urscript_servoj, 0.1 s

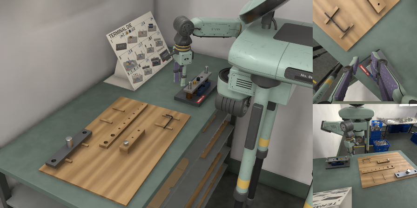R joints 93 111 -57 133 -52 98 -3, 492 -84 994, 0 -1 -100, 78 -62 1, 31. Torso joints 605. Base. Camera -77 1091 1707, 43 -72 -54, -86 -51 1
servoj([1.6280, 1.9404, -0.9891, 2.3209, -0.9103, 1.7047, -0.0532])
rq_move(189)
set_torso([0.605])
set_base([0.000, 0.000, 0.0000])

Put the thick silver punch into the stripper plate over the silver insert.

servoj([1.4651, 1.9599, -0.9922, 2.3452, -0.8919, 1.6666, 0.1336])
